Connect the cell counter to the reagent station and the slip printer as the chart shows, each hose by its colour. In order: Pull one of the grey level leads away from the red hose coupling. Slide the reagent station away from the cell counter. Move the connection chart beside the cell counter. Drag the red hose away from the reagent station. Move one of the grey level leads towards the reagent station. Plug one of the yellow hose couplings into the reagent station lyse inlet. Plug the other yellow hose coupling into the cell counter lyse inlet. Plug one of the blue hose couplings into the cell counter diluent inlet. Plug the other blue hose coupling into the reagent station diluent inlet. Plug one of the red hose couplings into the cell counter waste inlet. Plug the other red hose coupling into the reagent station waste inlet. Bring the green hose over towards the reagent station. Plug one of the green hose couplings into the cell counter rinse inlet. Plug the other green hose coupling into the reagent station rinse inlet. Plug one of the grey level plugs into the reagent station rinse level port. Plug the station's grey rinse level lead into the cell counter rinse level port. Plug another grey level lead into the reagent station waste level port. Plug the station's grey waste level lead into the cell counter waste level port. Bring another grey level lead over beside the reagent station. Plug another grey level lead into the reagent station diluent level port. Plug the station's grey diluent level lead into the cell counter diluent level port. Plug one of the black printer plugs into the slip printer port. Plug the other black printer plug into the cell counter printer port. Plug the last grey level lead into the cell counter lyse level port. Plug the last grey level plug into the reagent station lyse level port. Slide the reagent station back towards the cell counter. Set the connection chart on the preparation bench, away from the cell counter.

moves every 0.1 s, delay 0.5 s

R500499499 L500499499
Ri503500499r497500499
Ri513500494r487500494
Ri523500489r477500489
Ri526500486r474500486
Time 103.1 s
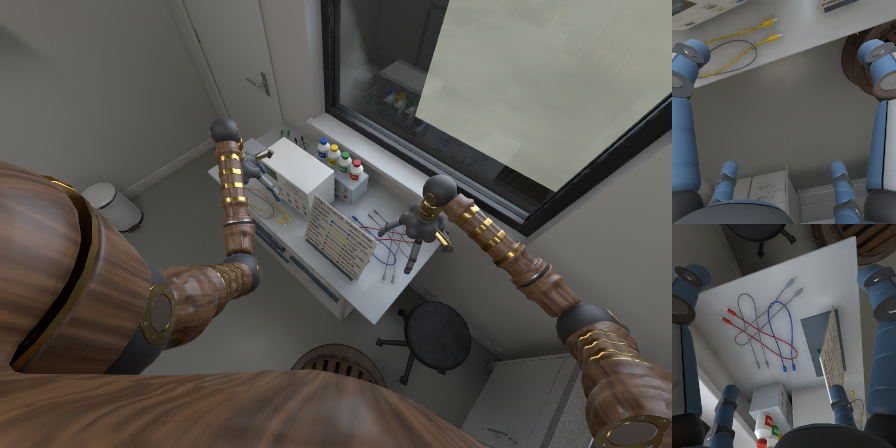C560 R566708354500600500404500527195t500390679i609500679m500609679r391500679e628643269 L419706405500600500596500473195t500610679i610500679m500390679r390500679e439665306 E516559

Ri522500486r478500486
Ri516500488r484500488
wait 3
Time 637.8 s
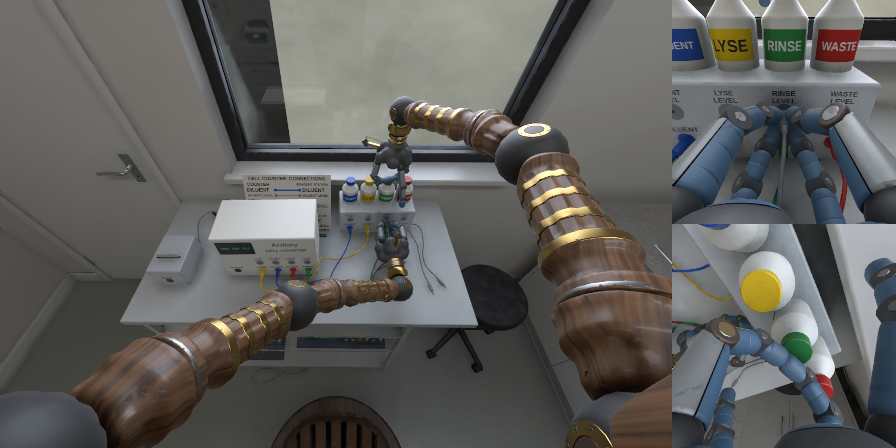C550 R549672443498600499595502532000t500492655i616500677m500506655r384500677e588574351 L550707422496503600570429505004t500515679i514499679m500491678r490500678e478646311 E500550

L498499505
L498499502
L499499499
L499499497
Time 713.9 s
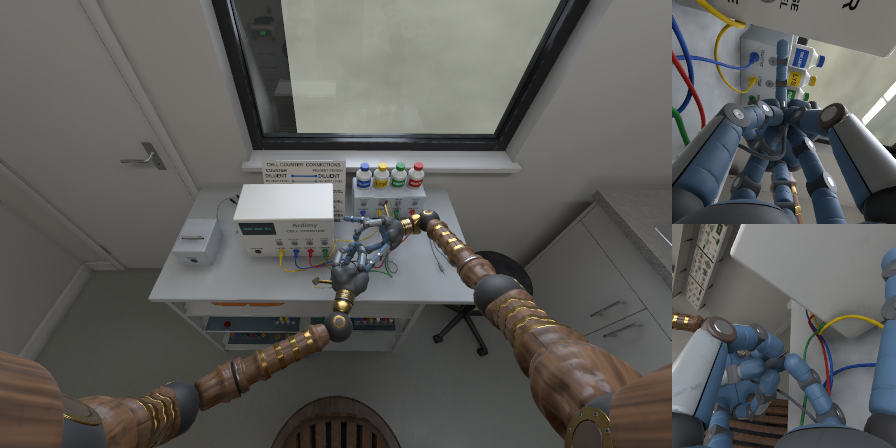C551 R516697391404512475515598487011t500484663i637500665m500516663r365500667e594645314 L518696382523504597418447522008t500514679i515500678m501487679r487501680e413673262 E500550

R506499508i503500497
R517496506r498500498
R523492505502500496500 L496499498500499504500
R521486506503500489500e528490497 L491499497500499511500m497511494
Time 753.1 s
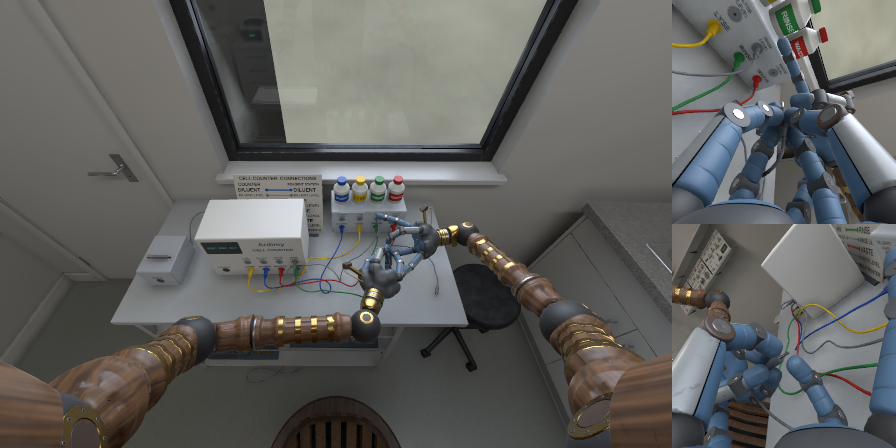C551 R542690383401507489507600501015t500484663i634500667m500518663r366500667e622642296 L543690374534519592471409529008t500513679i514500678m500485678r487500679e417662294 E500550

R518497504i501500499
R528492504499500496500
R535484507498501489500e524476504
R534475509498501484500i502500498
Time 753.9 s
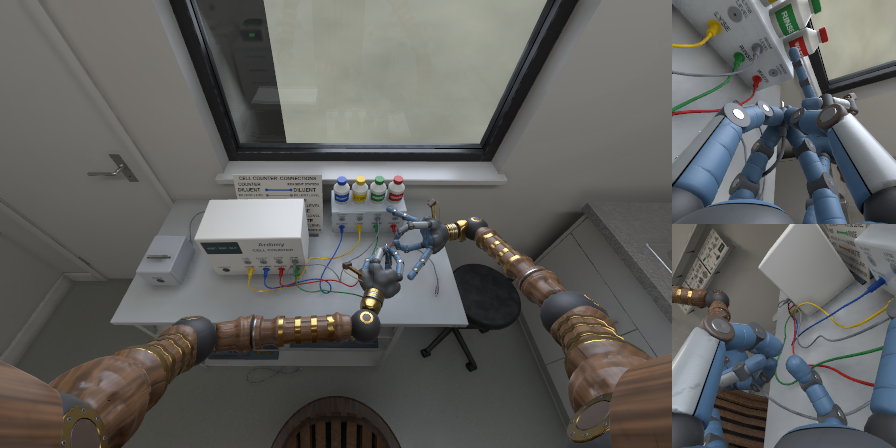C551 R552688388401511489511599499013t500484663i644500659m500517663r354500658e623639300 L543690374534519592471409529008t500513679i514500678m500485678r487500679e417662294 E500550

R508475518498502482500e512455519 L503482506501500508500i491501495m498510495r511499494
R505476520498502482500e505457522 L507477513501499512500
R502478521499503482500e501458523 L511480519500499516500
R499479522499503482500 L513486523500499519500t500491495i489501494m498513493r514499492
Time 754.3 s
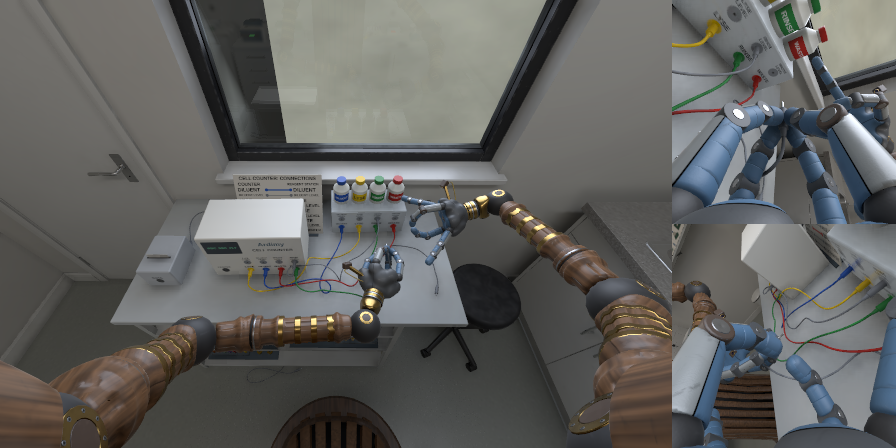C551 R564676394409539490540592495013t500484663i644500660m500517663r354500658e639619301 L543690374534519592471409529008t500513679i514500678m500485678r487500679e416662294 E500550

R498481522499503482500 L513494523501499519500t500490495i488501493m498514492r515499491
R496482523499504482500 L513500523501499519500i487501493m498515492r516499491
R495482523500504482500 L512502522500500518500
R494483524500504482500e477462531 L511504521499500518500
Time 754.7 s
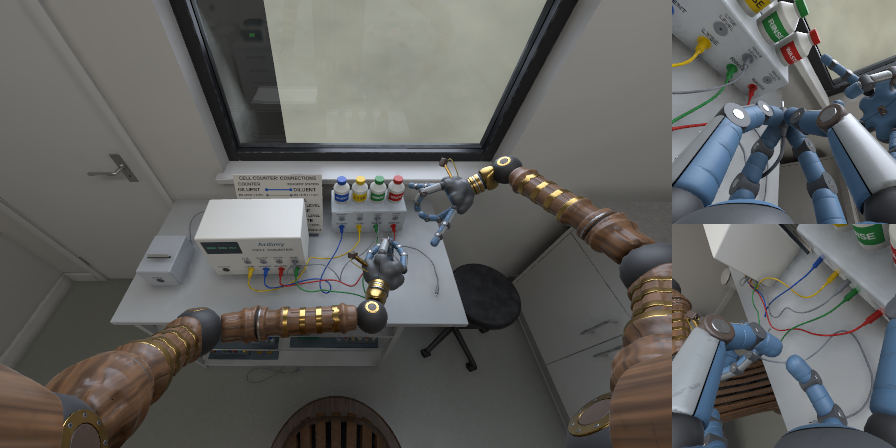C551 R568666403422562491563577491013t500484663i644500660m500517663r354500658e643600309 L546682380529524593487405528008t500513679i514500678m500485679r487500679e422659301 E500550

R493485525500504482500e471463532 L511506521499500519500t500490494
R492488527500504482500e465469532 L511509520499500519500
R491490528501504482500e461474532 L510512519499501519500
R489495529501504482500e454480533 L509517517498501519500
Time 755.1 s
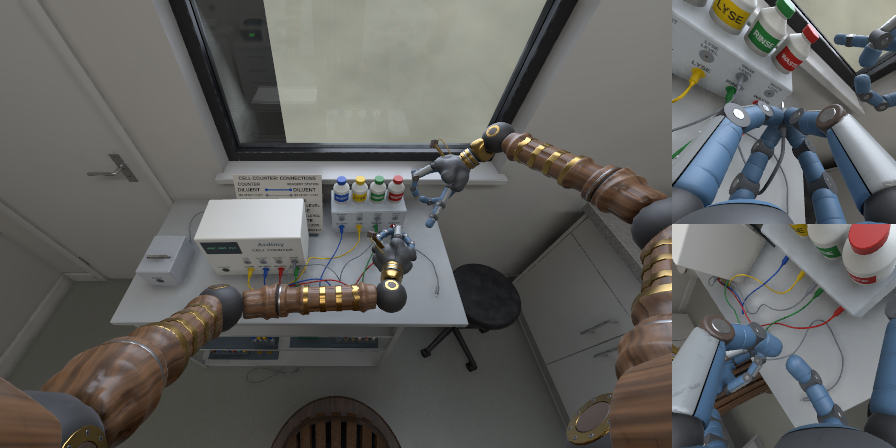C551 R567660414441581494581557486013t500484663i644500660m500517663r354500658e639582319 L551682391520530593515405528007t500512679i514500678m500486678r487500679e434651312 E500550

R486499531501504482500 L508520515498501518500
R484507531502505482500 L507524514498501518500
R484519529503505482500 L505531514497501519500
R488525520502503486500 L503530514498501515500
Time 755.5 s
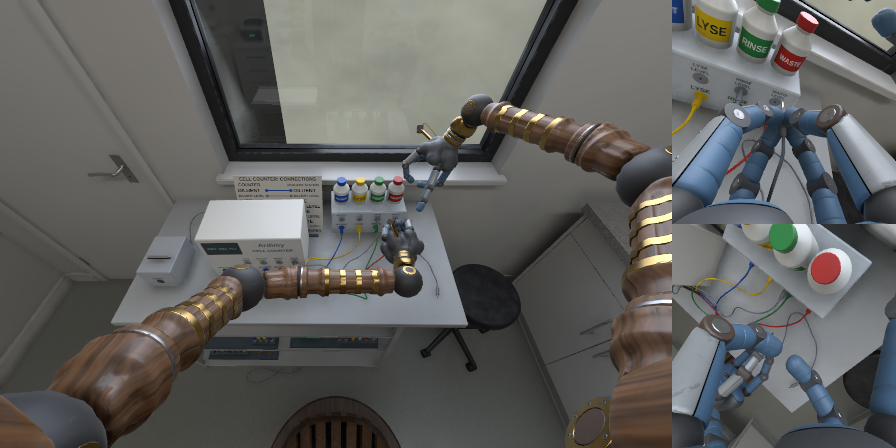C551 R565656426464593496592534480013t500484663i644500660m500517663r354500658e625568332 L556687400510536593542414529007t500512679i514500678m500486679r487500679e447644320 E500550

R494526508501501492500 L500525513499501508500
R499520499 L498517509
R500509497 L498507502499500500500
L499501498t500492495i490501494m497512493r513499492
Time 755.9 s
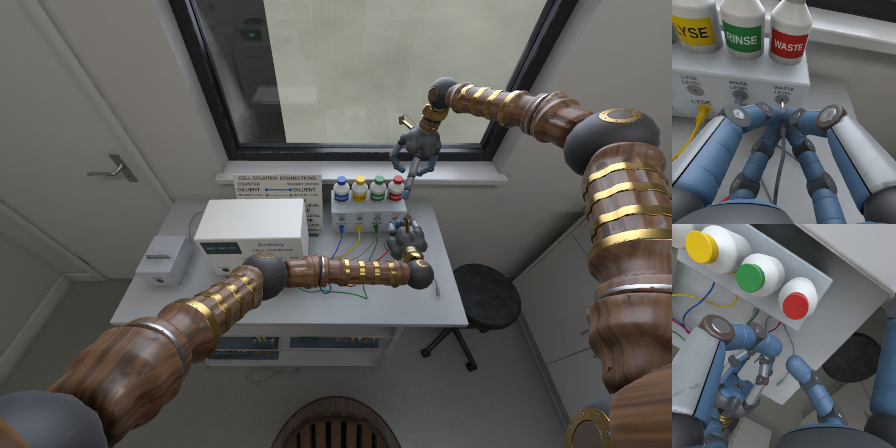C551 R560659440489599500596510474013t500484663i644500660m500517663r354500658e603564344 L560698408500541591565430531007t500512679i514500678m500486679r487500679e462638323 E500550

Lt500493496i492501495m497510494r511499494
hold
Lm498510495
L499499500i492501496
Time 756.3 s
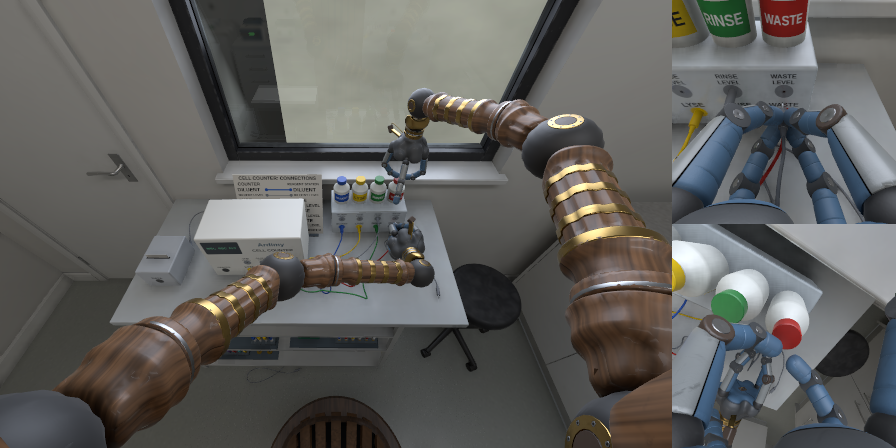C551 R559667442496600500596504473013t500484663i644500660m500517662r354500658e596569346 L560706412497541591570436531007t500512679i514500678m500486679r487500679e468637321 E500550

L499499504502502500500
L499499509504504500500
L498499510
L498499507
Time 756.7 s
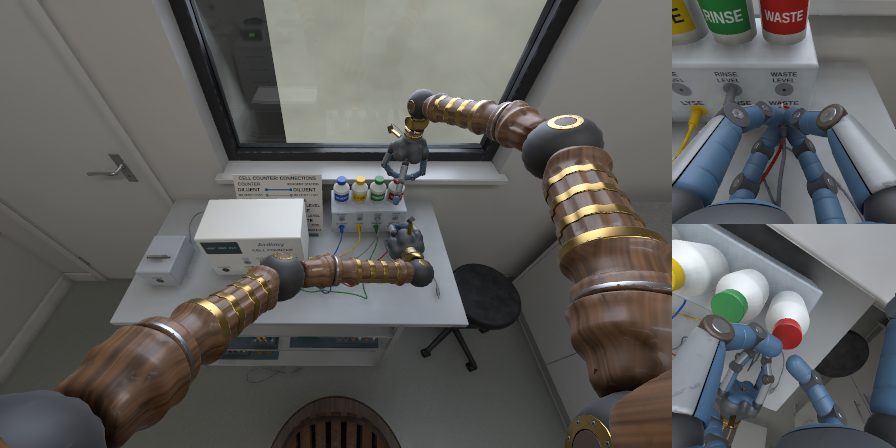C551 R559667443496600501596504473013t500484663i644500660m500517662r354500658e596569346 L560706412497542591570436532007t500513679i514500678m500485678r487500679e468637321 E500550

L499499503
hold
L499498499
hold
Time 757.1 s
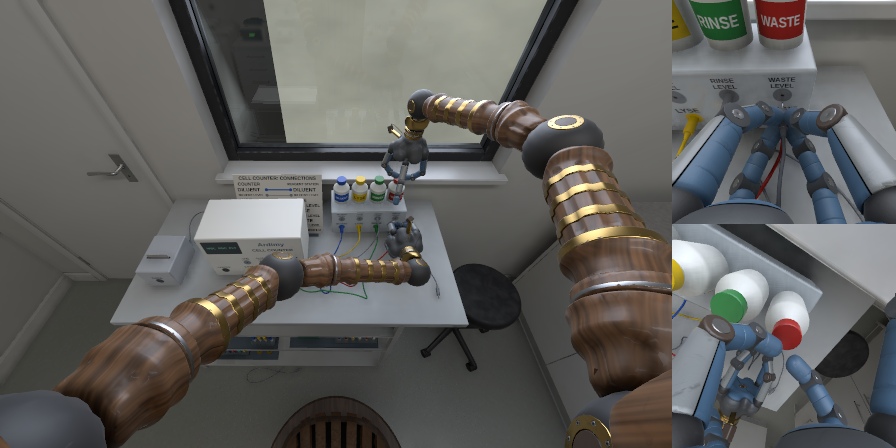C551 R559667443496600501596504473013t500484663i644500660m500517662r354500658e596569346 L559706415500539592571435527008t500513679i514500678m500485679r487500679e468637322 E500550

hold
hold
L499497499
L499496498
hold
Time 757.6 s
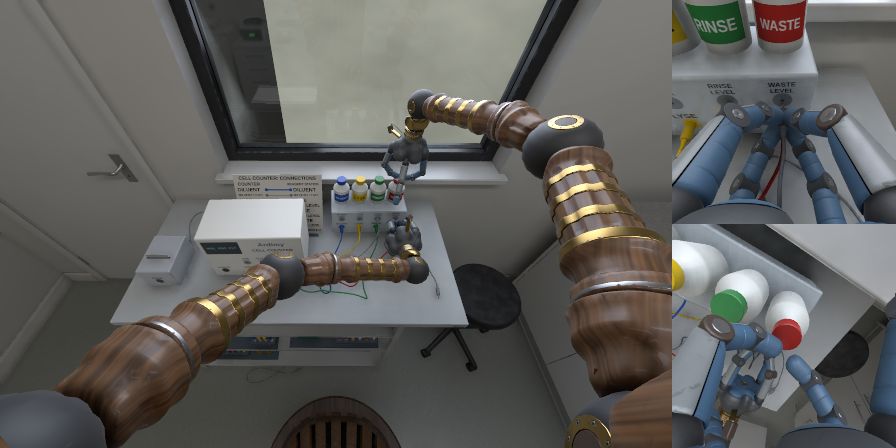C551 R559667443496600501596504473013t500484663i644500660m500517662r354500658e596569346 L560706416500539592571435527008t500513679i514500678m500485679r487500679e468637322 E500550

hold
hold
L499499500
L499499502
L499498503
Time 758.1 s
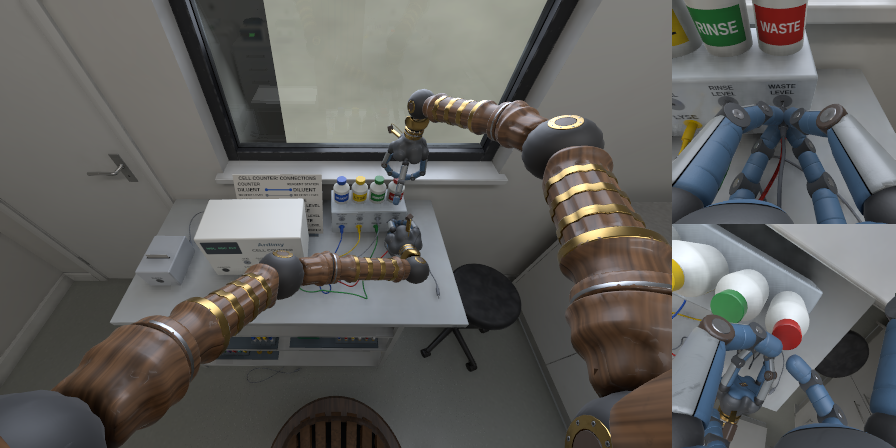C551 R559667443496600501596504473013t500484663i644500660m500517662r354500658e596569346 L560706416500539592571435527008t500513679i514500678m500485679r487500679e468637322 E500550

L498498503
hold
Lt500492496i490501495m498512493r513499493
Lt500491495i489501494m498514492r514499492
Lt500490494i488501493m498515491r516499491
R498500498t500502500i502500498m500498500 L498499501
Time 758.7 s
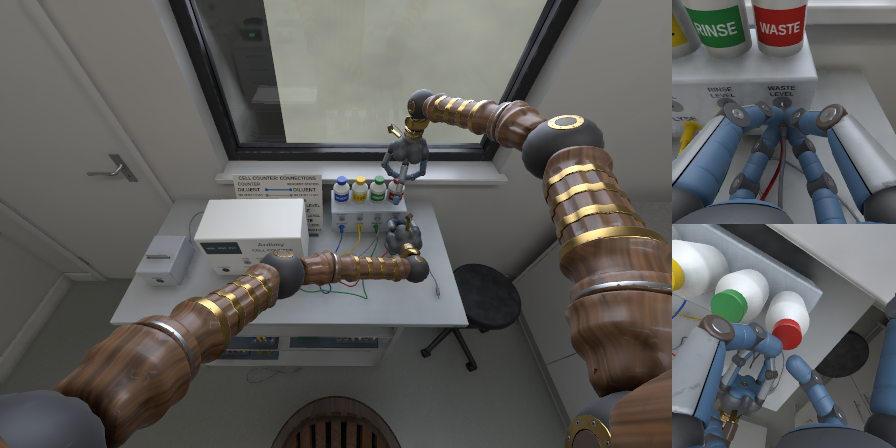C551 R559667443496600501596504473013t500484663i644500660m500517662r354500658e596569346 L560706417500539592571435527008t500513679i514500678m500485679r487500679e468636322 E500550

R498505498t500502499m500497498r501500501e491505502 L498499502
R497510498501500500500t500508495i499500501m500488492r505500504 L498499504
R497510499t500501499i503500497m500498498r501500500 L498499505
R498509498t500507495i501500499m500490493r504500503 L498499505
R499507499t500510493i497500502m500485488r507500506
